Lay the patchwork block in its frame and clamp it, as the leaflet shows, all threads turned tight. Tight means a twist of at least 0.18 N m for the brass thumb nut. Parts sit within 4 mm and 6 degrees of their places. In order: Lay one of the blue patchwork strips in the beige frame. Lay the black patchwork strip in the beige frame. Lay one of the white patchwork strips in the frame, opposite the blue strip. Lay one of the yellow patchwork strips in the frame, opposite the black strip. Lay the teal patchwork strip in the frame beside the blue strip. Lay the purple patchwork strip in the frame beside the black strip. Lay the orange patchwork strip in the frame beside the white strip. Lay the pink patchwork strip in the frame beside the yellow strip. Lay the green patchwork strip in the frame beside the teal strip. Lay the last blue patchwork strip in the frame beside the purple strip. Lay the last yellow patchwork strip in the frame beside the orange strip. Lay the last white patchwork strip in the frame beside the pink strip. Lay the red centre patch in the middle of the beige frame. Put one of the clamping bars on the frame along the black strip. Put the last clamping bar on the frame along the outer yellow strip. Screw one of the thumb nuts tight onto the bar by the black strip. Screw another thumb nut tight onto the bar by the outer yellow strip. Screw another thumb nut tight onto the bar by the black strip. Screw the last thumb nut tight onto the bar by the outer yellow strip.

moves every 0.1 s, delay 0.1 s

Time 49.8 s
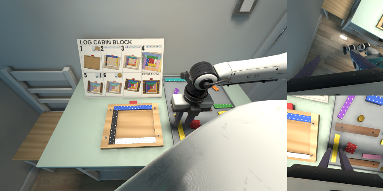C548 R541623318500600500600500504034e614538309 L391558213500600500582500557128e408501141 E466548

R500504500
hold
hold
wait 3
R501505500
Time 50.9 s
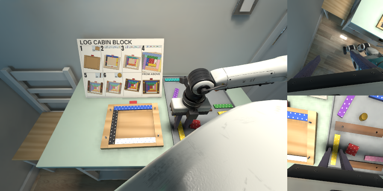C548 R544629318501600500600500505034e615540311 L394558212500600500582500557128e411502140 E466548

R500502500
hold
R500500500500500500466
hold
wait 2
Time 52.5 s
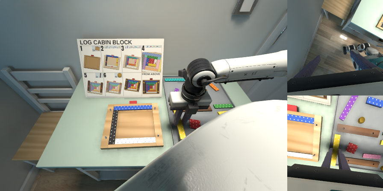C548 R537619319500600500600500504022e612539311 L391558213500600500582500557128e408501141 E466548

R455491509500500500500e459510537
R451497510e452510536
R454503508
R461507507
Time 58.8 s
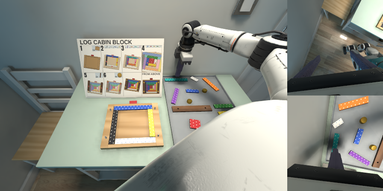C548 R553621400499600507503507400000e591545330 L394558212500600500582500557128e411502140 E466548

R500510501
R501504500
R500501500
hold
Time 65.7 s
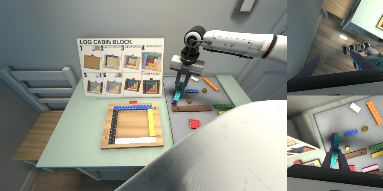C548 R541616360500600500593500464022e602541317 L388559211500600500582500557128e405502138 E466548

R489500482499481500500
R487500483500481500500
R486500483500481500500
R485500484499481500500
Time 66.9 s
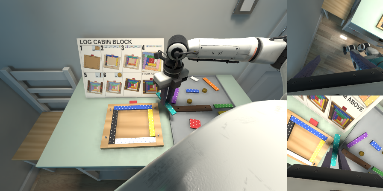C548 R521616340500600500587500549022e594543323 L388559211500600500582500557128e405502138 E466548

R479500495500482500500
R479500496500482500500
R479500497500481501500
R478500498500481501500
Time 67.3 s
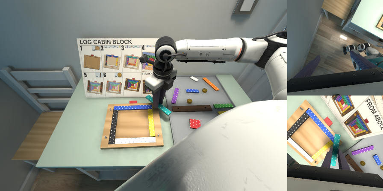C548 R512616338500600500570500571022e586545328 L388559211500600500582500557128e405502138 E466548

R478500498500481500500
R478500498500481500500
R478500499500481500500
R478501499500481500500
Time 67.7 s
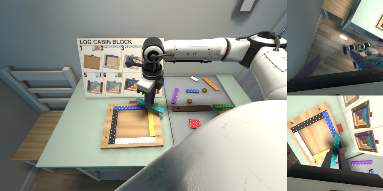C548 R502616337500600500546500589022e577546332 L388559211500600500582500557128e405502138 E466548

R479501499500481500500
R479501499500481501500
R478502499500482501500e479499505
R479504499501482500500
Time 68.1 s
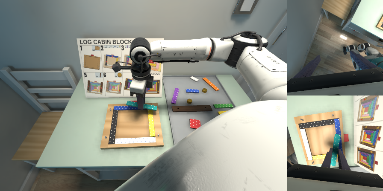C548 R493616336500600500519500598022e568547334 L388559211500600500582500557128e405502138 E466548

R480506499501483500500
R485510499500489500500
R491512500
R496509500
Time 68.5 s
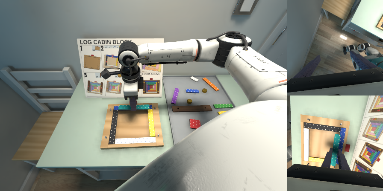C548 R483622336500600500496500600022e558551336 L385561212500600500582500557128e402505139 E466548

R498504500
hold
hold
hold
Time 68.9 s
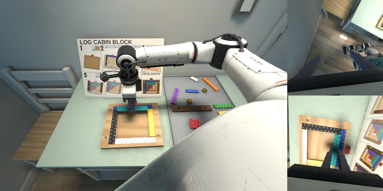C548 R483622336500600500495500600022e558549336 L388559211500600500582500557128e405502138 E466548

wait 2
R500503500
R500507499
R500510499
R500510500
R500507500
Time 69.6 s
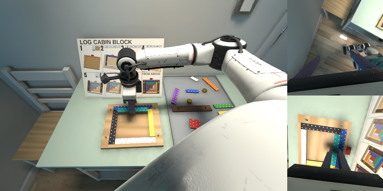C548 R483624336500600500495500600022e558551336 L388559211500600500582500557128e405502138 E466548

R500505500
R500504501
R500503501
R500501501
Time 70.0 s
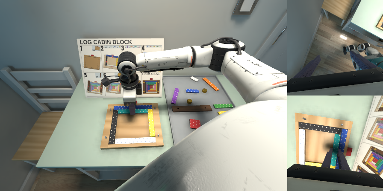C548 R483627336500600500495500600022e558552336 L388559211500600500582500557128e405502138 E466548

R500500501
hold
R500500501
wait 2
R500500500500500500510
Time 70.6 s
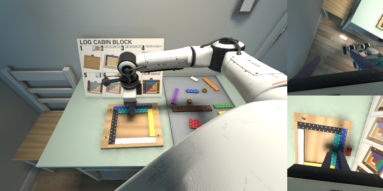C548 R483627336500600500495500600022e558552336 L388559211500600500582500557128e405502138 E466548

R500500500500500500509
hold
hold
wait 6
R500492500
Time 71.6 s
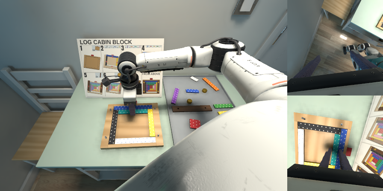C548 R483627336500600500495500600031e558552336 L388559211500600500582500557128e405502138 E466548

R501484500500500500509
R508479501500501500500
R519478502500504500525
R532482503500506500500
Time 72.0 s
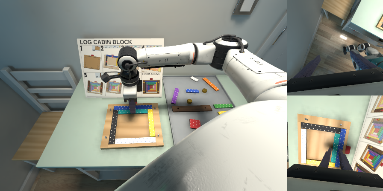C548 R485622337500600500496500600037e560549336 L388559211500600500582500557128e405502138 E466548

R543489504500507500517
R549495507500508500500
R550499510499509500518
R549500516499509499500
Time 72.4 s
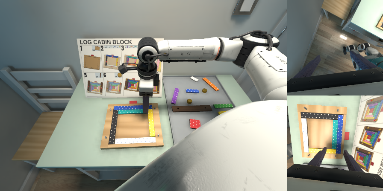C548 R502616339499600501506499600073e577546332 L388559211500600500582500557128e405502138 E466548

R548500521500508499517
R544500528500508499500
R540501534500509500517
R536503537500509500500
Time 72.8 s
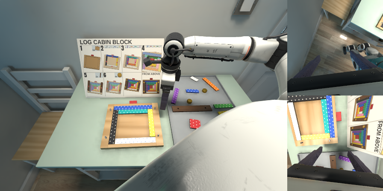C548 R522616348500600500519500598108e593543324 L388559211500600500582500557128e405502138 E466548

R533506536500508499500
R526512529500507499500
R518517521501506500500
R510519511e499500501
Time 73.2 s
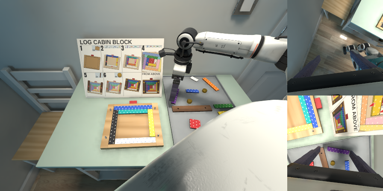C548 R536619363500600499531501595125e597543321 L388559211500600500582500557128e405502138 E466548

R503517504
R499510501
R500504500
R500501500
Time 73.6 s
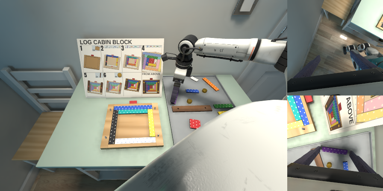C548 R539626366500600500534500594125e597543321 L388559211500600500582500557128e405502138 E466548

hold
hold
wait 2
R500504499
R500509499
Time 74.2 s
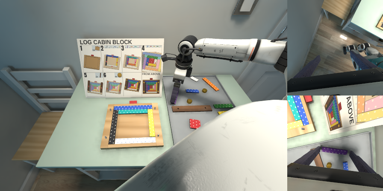C548 R539626366500600500534500594125e597543321 L388559211500600500582500557128e405502138 E466548

R500511500
R500509500
R500506500
hold
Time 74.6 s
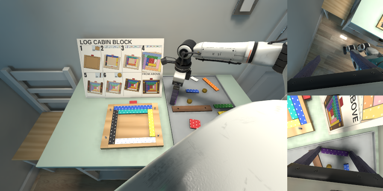C548 R539630366500600500534500594125e597544321 L388559211500600500582500557128e405502138 E466548

hold
R500500500500500500460
R500499500500500500460
R500500500500500500460
hold
R500500500
R500500500500500500490
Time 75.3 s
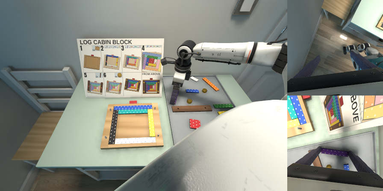C548 R539630366500600500534500594118e596545321 L388559211500600500582500557128e405502138 E466548

R500500500500500500490
R500500500500500500490
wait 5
R500492500
R499484499
R496477496500499500500
R492474492500498500500
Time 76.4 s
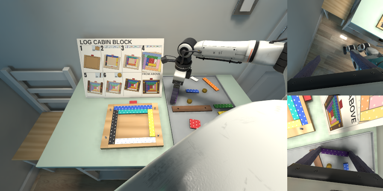C548 R539627366500600500534500594118e597544321 L388559211500600500582500557128e405502138 E466548

R485477485499496499500
R477482478499495499500
R469489472500494500500
R464495467500494500500
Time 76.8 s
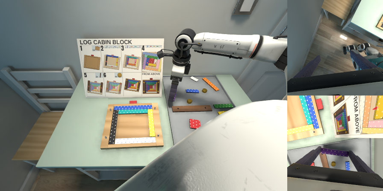C548 R531620360500600500529500596118e595545321 L385561212500600500582500557128e402505139 E466548

R462499466499494500500
R461500467499493500500e479503514
R460500468499493501500e474502515
R459500469500494501500e468503516
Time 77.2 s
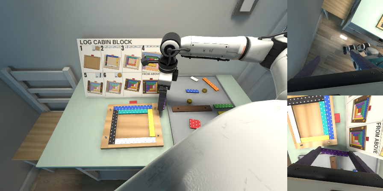C548 R516616345501600500519500598118e588544327 L388559211500600500582500557128e405502138 E466548

R458500471500494500500
R457500473499493500500
R455500475499493501500
R454501477500494501500
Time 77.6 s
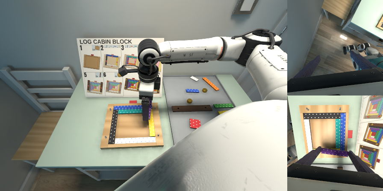C548 R498615332501600500509500600118e572545333 L388558211500600500582500557128e405502138 E466548

R454501478500494500500
R455502479500493500500
R460504482500494501500
R467507486500496501500
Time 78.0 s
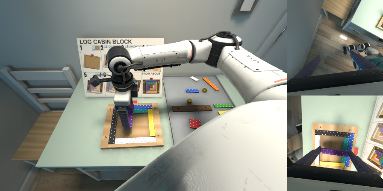C548 R478616322501600500500500600118e551548337 L388558211500600500582500557128e405502138 E466548

R479511491500498501500
R489512495
R496508498
R499503500
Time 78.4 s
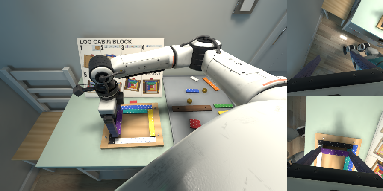C548 R468620317500600500496500600118e541551336 L388558211500600500582500557128e405502138 E466548

R500501500
hold
hold
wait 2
R500504500500499500500
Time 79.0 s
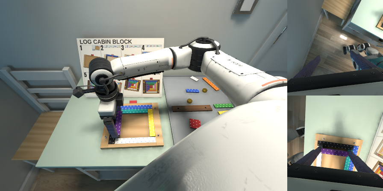C548 R468621317500600500496500600118e540551336 L388558211500600500582500557128e405502138 E466548

R500508500
R500510500
R500510500
R500508500
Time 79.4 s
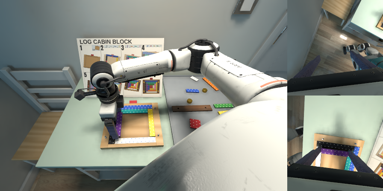C548 R468624317500600500495500600118e540553335 L388558211500600500582500557128e405502138 E466548

R500506500
R500504500
R499502500
R498501500
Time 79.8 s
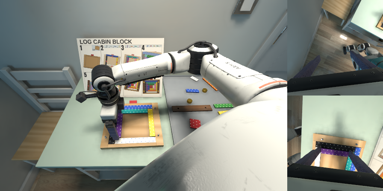C548 R467627317500600500495500600118e540554335 L388558211500600500582500557128e405502138 E466548

hold
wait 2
R500500500500500500510
R500500500500500500509
hold
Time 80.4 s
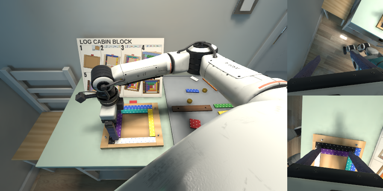C548 R467627317500600500495500600118e540554335 L388558211500600500582500557128e405502138 E466548

hold
hold
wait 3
R500492500
R501484501500500500496
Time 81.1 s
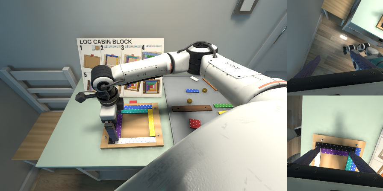C548 R467627317500600500495500600127e540554335 L388558211500600500582500557128e405502138 E466548

R508478504500502500500
R517477509500505500493
R529482515500509500500
R539489519500511500493
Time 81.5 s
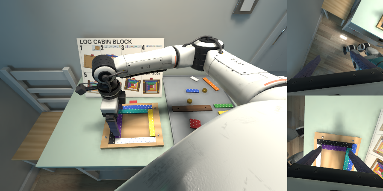C548 R469621320500600500499500600116e543553336 L385561212500600500582500557128e402505140 E466548

R544495522500512500500e548490498
R547499524499512499493
R548500524499512499500
R548500524500512499492
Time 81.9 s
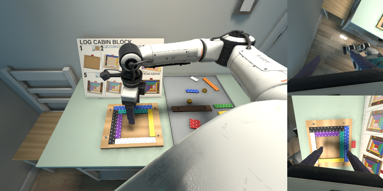C548 R489616329500600500516500599102e564547335 L388559211500600500582500557128e405502138 E466548

R548500524500512500500
R547500524500512500493
R547500524500512499500
R548500524500512499492
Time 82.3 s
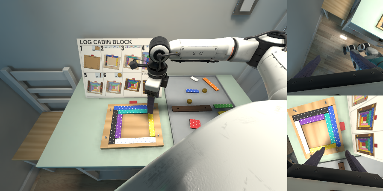C548 R510616339499600500534501594087e585545329 L388559211500600500582500557128e405502138 E466548

R548500524500512499500
R548500524500513499493
R547500524500513500500
R547500524501512500493
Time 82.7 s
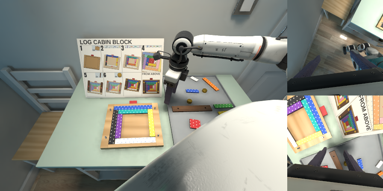C548 R531616350500600499551501586072e599542319 L388559211500600500582500557128e405502138 E466548

R548500524501512499500
R548501524500512499492
R548501524500512500500
R548500524500512500493
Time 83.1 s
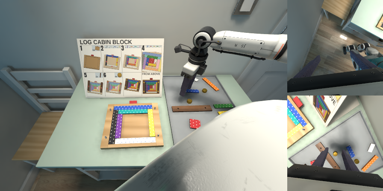C548 R550618361500600500567500575057e606542311 L385561212500600500582500557128e402505139 E466548

R547499524500512499500
R547500524501512499492
R548500524501513499500
R548500524501513500493
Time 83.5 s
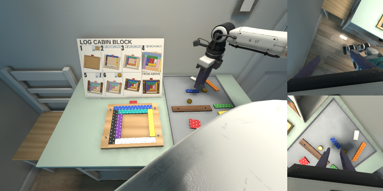C548 R575616373500600500580500560042e610538308 L388559211500600500582500557128e405502138 E466548

R546503524500512500500
R543506522500511499500
R535512518501509499500
R525518513501508499500
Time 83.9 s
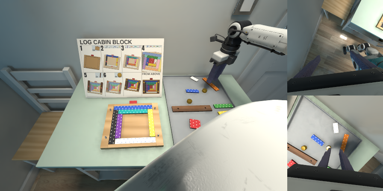C548 R593620383499600499590501544035e606542310 L385561212500600500582500557128e402505139 E466548

R513519507
R504517503
R501511501
hold
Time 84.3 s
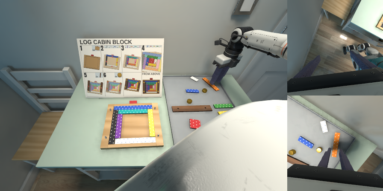C548 R600625386500600500592500539035e606541313 L388559211500600500582500557128e405502138 E466548

hold
R500500500
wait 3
R499504501
R498508502
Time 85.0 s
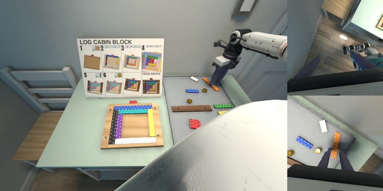C548 R600626386500600500592500540035e606541313 L388559211500600500582500557128e405502138 E466548

R498511501
R500510500
R501506500
hold
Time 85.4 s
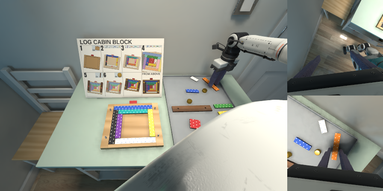C548 R599630386500600500592500540035e605543314 L388559211500600500582500557128e405502138 E466548

hold
R500499500500500500465
hold
R500500500
hold
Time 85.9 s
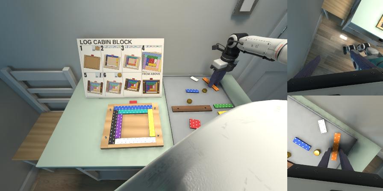C548 R599630386500600500592500540035e605543314 L388559211500600500582500557128e405502138 E466548

hold
hold
hold
hold
R500492500
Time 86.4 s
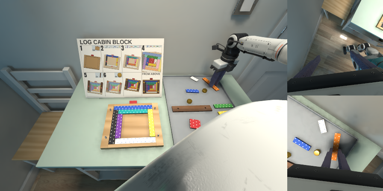C548 R599630386500600500592500540022e605543314 L388559211500600500582500557128e405502138 E466548

R499484500
R496477497500498500500
R491474493500494500500
R482476486500492500500
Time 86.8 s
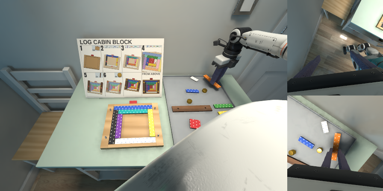C548 R597621385500600500590499543022e607540311 L388559211500600500582500557128e405502138 E466548

R473482480499490500500
R465490475499488500500
R460495472499487501500
R458499470499487501500
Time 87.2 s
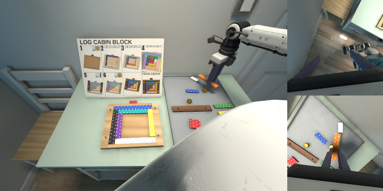C548 R585616376501600500583499556022e611538307 L388559211500600500582500557128e405502138 E466548

R458500469499487501500
R458501469499487501500
R458501469499487501500
R457500470500487500500
